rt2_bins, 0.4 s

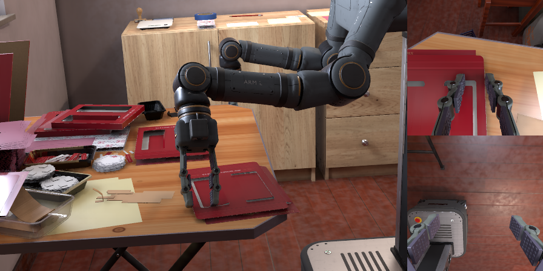R 417 -267 660, 0 0 -100, 0 -100 0, 106. L 526 577 775, -3 58 -82, 99 15 8, 34. Camera 512 1648 1247, 0 -95 -31, -100 2 -6

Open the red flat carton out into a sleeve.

0 128 128 128 128 128 128 0 127 128 130 128 128 128 173
